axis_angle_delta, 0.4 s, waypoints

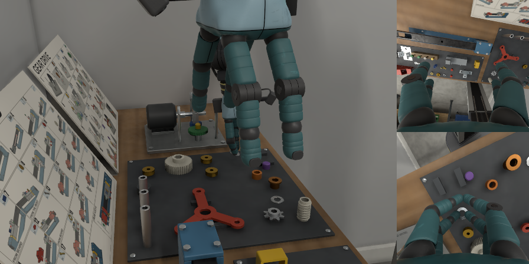R 282 -274 900, -14 8 -99, 51 86 0, 0, tips 18 -7 130, 19 7 130, -19 11 131, -19 -13 132. L 489 163 1156, 0 0 -100, 0 -100 0, 112, tips 19 66 131, 19 -66 131, -19 -66 131, -19 66 131. Base. Camera 627 473 1286, -28 -88 -39, -95 31 -2

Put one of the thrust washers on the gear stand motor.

right position: -3.3 -9.1 -0.1; rotation: -0.41 -0.85 0.31 27.7; thumb: 0.0 0.1 -0.1; index: 0.0 -0.3 -0.1; middle: 0.0 -0.7 -0.3; ring: 0.0 0.9 -0.3
left rotation: -0.05 -0.99 -0.11 0.1
base: 0.0 0.0 0.0
